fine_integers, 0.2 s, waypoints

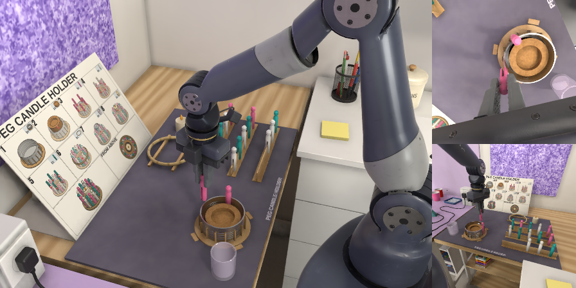R 442 134 930, 1 0 -100, -99 -14 -1, 13. Base. Camera -78 623 1567, 56 -57 -60, -72 -70 -1
44173,13364,93022,-23759,20544,-120,1297,0,0,0

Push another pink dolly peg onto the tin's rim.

43940,13277,92472,-23783,20385,4,996,16,-4,0
